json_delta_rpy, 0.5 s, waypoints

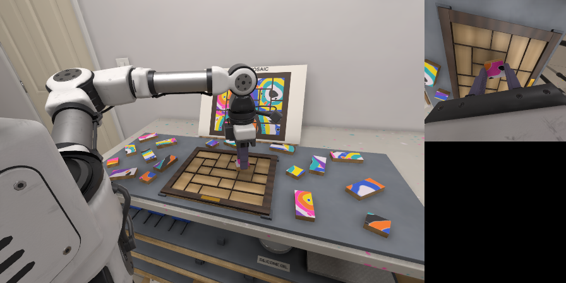R 648 -84 73, -1 0 -100, -92 -40 1, 37. Base. Camera 194 -193 389, 81 35 -47, 35 -93 -9

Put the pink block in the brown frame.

{"arm": {"position": {"x": -6.1, "y": 91.8, "z": -1.7}, "rotation": {"roll": 0.4, "pitch": 0.2, "yaw": 51.4}, "grip": 0.25}}
